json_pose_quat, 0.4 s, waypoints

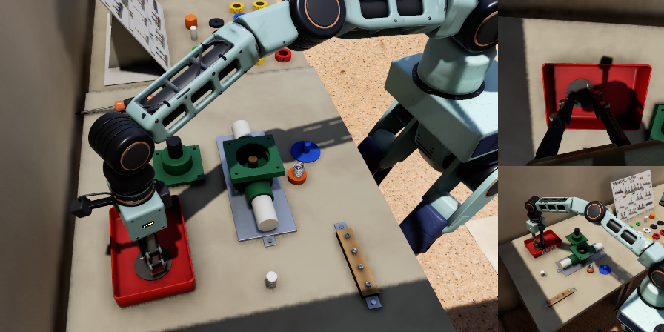R 727 79 36, 3 1 -100, 12 -99 -1, 36. Base. Camera 726 516 717, -27 -62 -74, -92 40 1
{"arm": {"position": [0.727, 0.079, 0.036], "rotation": [0.005, -0.998, -0.060, -0.016], "gripper": 0.036}, "base": [0.000, 0.000, 0.000]}

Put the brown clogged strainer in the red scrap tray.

{"arm": {"position": [0.727, 0.079, 0.053], "rotation": [0.004, -0.998, -0.057, -0.015]}}
